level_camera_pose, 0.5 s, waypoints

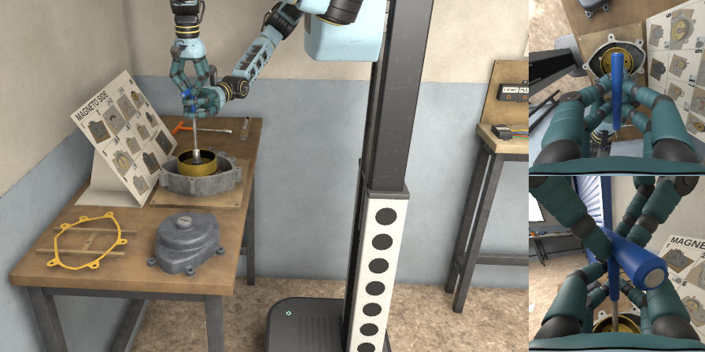R -202 430 1179, -52 0 -85, -85 0 52, 0, tips 19 -5 130, 19 5 130, -19 5 130, -19 -5 130. L -191 376 1190, 0 100 0, -97 0 26, 7, tips 18 12 130, 19 -11 131, -19 -11 131, -19 12 131. Base. Camera 1520, 0 47 88, 100 0 0
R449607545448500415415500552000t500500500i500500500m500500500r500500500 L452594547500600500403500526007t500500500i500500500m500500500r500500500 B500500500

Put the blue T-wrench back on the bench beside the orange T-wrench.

R450607545t500514493i500478487m500478487r500521487 L452594547500600501410500543000t500477488i500533478m500534478r500466478
